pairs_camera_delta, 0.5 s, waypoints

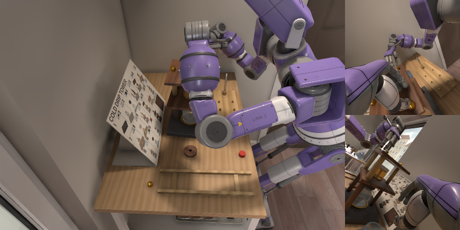R 122 -267 1203, -37 90 24, -57 -1 -82, 34, tips 15 22 125, 23 71 126, 7 71 125, -10 40 66. L 116 -165 902, 5 73 68, -18 67 -71, 24, tips 14 -28 124, 24 -66 126, 6 -67 126, -10 -40 66. Base. Camera 827, -5 -73 -68

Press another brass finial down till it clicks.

R: position x=-1 y=+0 z=+1 rotation rx=+0.0 ry=+0.1 rz=-0.1 grip=+1 thumb thumb_x=+0 thumb_y=+0 thumb_z=+0 middle middle_x=+0 middle_y=+1 middle_z=+0 ring ring_x=+0 ring_y=+0 ring_z=+0 | L: position x=-2 y=-1 z=-3 rotation rx=+0.1 ry=+0.3 rz=-0.2 grip=+1 thumb thumb_x=+1 thumb_y=+1 thumb_z=+0 index index_x=+0 index_y=-1 index_z=+0 ring ring_x=+0 ring_y=+0 ring_z=+0 | base forward=+0 left=+0 turn_left=+0.0
